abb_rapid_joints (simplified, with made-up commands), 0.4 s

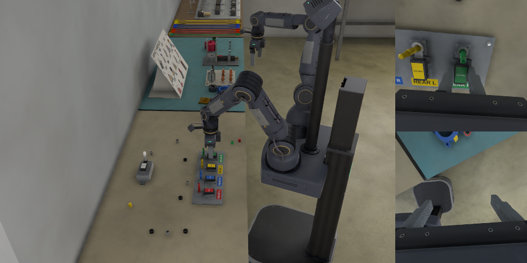R joints -12 3 -27 89 -18 83 -14, 376 -389 246, 0 0 -100, 0 -100 0, 110. L joints 12 21 14 120 -36 46 48, 376 227 36, -1 0 -100, 34 -94 -1, 25. Torso joints 498. Base. Camera -231 1576 1177, 37 -74 -57, -90 -43 -3
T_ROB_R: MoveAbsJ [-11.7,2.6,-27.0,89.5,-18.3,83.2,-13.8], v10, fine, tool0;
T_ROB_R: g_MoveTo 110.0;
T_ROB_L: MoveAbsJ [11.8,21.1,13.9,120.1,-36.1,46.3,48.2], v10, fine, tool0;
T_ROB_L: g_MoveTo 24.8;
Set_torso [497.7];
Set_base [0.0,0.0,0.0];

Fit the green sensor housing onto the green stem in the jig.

T_ROB_L: MoveAbsJ [12.0,21.3,13.6,120.7,-36.5,45.0,48.4], v10, fine, tool0;
T_ROB_L: g_MoveTo 19.8;
Set_base [0.0,-0.1,0.0];
